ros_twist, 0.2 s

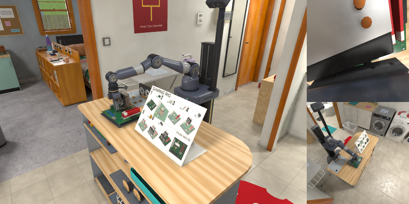R 727 -79 67, -4 2 -100, 7 100 2, 24. Base. Camera 1255 1066 666, -55 -73 -42, -80 61 -2

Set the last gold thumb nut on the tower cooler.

twist: {linear: {x: 0.000, y: 0.000, z: 0.000}, angular: {x: 0.00, y: 0.00, z: 0.00}}
gripper: {position: 0.036}
cmd_vel: {linear: {x: 0.000, y: 0.000}, angular: {z: 0.00}}
